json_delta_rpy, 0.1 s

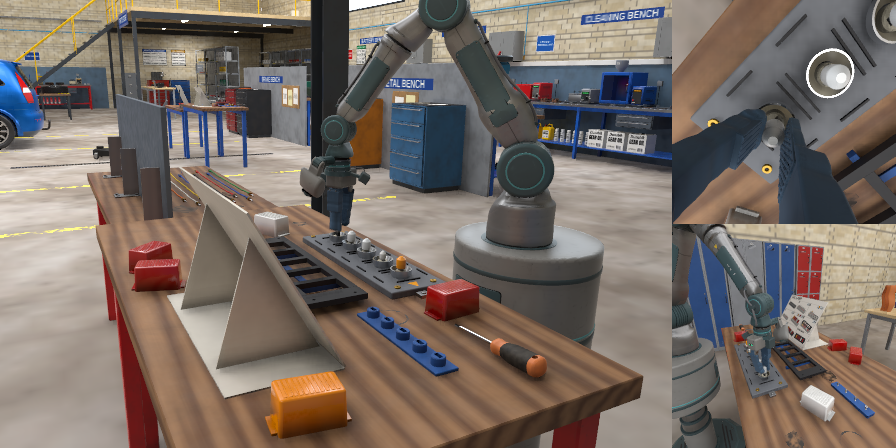R 333 -342 921, 2 1 -100, 90 44 2, 19. Base. Camera 1073 883 1301, -50 -83 -25, -86 51 1

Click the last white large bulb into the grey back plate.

{"arm": {"position": {"x": 0.1, "y": -0.3, "z": -1.9}, "rotation": {"roll": 0.4, "pitch": -0.2, "yaw": 0.0}, "grip": 0.11}}
